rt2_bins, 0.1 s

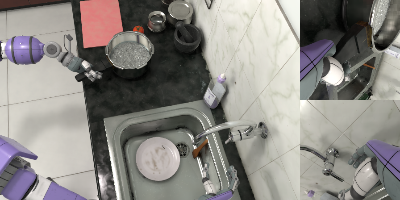R 446 -712 260, 88 42 -21, 41 -91 -9, 63, tips 15 8 124, 21 85 125, 4 85 125, -13 86 121. L 567 -135 110, -15 -97 19, -39 23 89, 0, tips 13 -60 110, 21 -46 95, 6 -39 64, -7 -32 61. Camera 132 -612 1180, 39 21 -90, 54 -84 4

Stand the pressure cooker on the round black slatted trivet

0 128 128 128 128 128 128 87 128 128 128 128 128 128 128 128 128 128 128 128 128 128 128 132 132 128 254 128 128 128 128 128 128 128 128 128 128 128 128
